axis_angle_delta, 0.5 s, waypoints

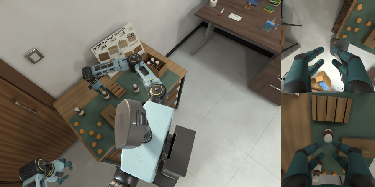R 541 -253 164, 0 0 -100, -95 31 0, 20, tips 19 -18 131, 19 18 131, -19 18 131, -19 -17 131. L 386 275 329, 0 0 -100, 0 -100 0, 20, tips 19 18 131, 19 -18 131, -19 -18 131, -19 18 131. Base. Camera -62 119 1148, 27 -39 -88, -92 -36 -12

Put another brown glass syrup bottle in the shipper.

right position: -0.4 -1.4 -4.3; rotation: 0.49 -0.87 0.02 0.5; gripper: 0.9; thumb: 0.0 0.5 0.0; index: 0.0 -0.6 0.0; middle: 0.0 -0.5 0.0; ring: 0.0 0.5 0.0
left position: 0.0 0.0 0.0; gripper: 2.0; thumb: 0.0 0.0 0.0; index: 0.0 -0.1 0.0; middle: 0.0 -0.1 0.0; ring: 0.0 0.1 0.0
base: 0.0 0.0 0.0
